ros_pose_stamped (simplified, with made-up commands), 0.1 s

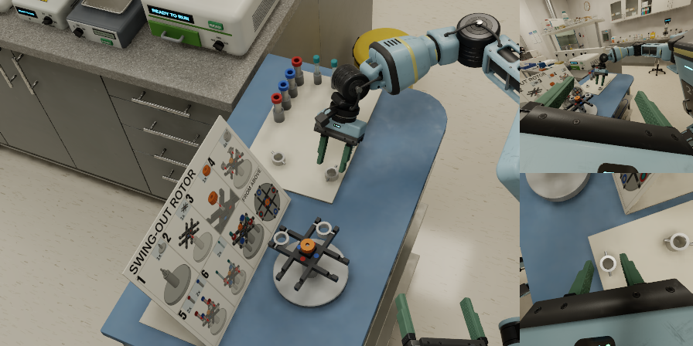R 550 -391 961, 28 43 -86, 85 -53 1, 48. L 425 116 1226, 6 -100 -7, -93 -3 -37, 110. Base. Camera 616 591 2296, 7 -59 -81, -99 4 -11
right_pose: {position: {x: 0.5501, y: -0.3907, z: 0.9606}, orientation: {x: -0.844, y: -0.466, z: -0.232, w: 0.125}}
right_gripper: {position: 0.0479}
left_pose: {position: {x: 0.4249, y: 0.1159, z: 1.2264}, orientation: {x: 0.426, y: -0.594, z: 0.577, w: 0.364}}
left_gripper: {position: 0.1100}
base: {forward: 0.0000, left: 0.0000, turn_left: 0.000}

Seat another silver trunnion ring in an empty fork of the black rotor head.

right_pose: {position: {x: 0.5507, y: -0.3895, z: 0.9436}, orientation: {x: -0.844, y: -0.466, z: -0.232, w: 0.125}}
left_pose: {position: {x: 0.4251, y: 0.1158, z: 1.2263}, orientation: {x: 0.427, y: -0.594, z: 0.577, w: 0.364}}
base: {forward: 0.0000, left: 0.0002, turn_left: 0.000}
